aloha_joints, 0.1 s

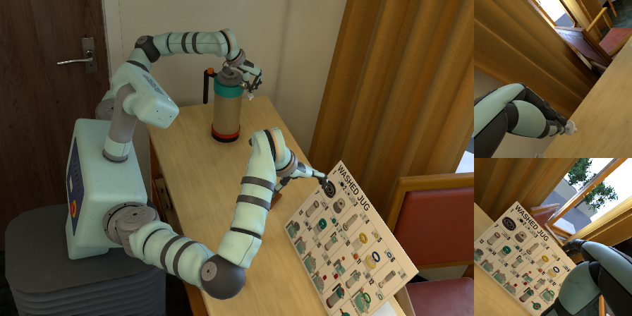R joints 116 91 -51 107 136 -120 87, 490 -287 397, 0 0 -100, 100 0 0, 81, tips 12 -32 89, 18 110 90, 3 110 91. L joints 103 85 -58 102 113 -93 64, 583 280 304, 3 2 -100, -99 14 -3, 0, tips 11 -36 105, 19 -40 105, 6 -47 106. Torso joints 137. Base. Camera 14 -1063 1290, 28 69 -67, 95 -31 7
[1.805, 1.483, -1.007, 1.784, 1.977, -1.629, 1.115, 0.00, 0.011, -0.036, 0.105, 0.019, -0.040, 0.105, 0.006, -0.047, 0.106, 2.018, 1.584, -0.896, 1.871, 2.370, -2.101, 1.519, 1.00, 0.012, -0.032, 0.089, 0.018, 0.110, 0.090, 0.003, 0.110, 0.091, 0.137, 0.000, 0.000, 0.000]

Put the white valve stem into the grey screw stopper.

[1.814, 1.561, -0.982, 1.721, 2.045, -1.672, 1.031, 0.00, 0.014, -0.041, 0.104, 0.019, -0.041, 0.105, 0.005, -0.043, 0.105, 2.019, 1.583, -0.896, 1.871, 2.370, -2.102, 1.520, 1.00, 0.012, -0.032, 0.089, 0.018, 0.110, 0.089, 0.003, 0.110, 0.091, 0.137, 0.000, 0.000, 0.000]
